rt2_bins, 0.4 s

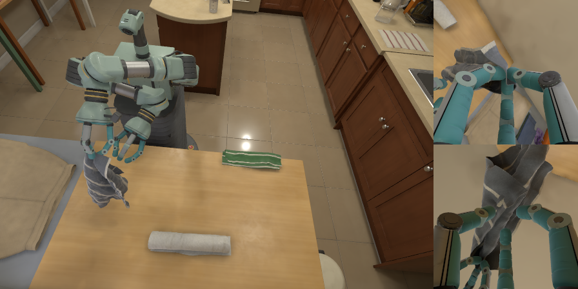R 582 64 1138, 83 -38 -41, 43 90 3, 33, tips 0 -25 147, 22 12 146, -21 12 147. L 657 41 1264, 75 0 -66, 66 0 75, 1, tips 0 9 144, 8 -2 143, -8 -2 144. Base. Camera 993 378 1848, -58 2 -82, -7 99 7

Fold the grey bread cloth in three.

0 136 126 126 128 128 128 195 128 128 128 128 128 128 128 128 128 128 128 128 128 128 128 226 128 128 128 128 128 128 128 128 128 128 128 128
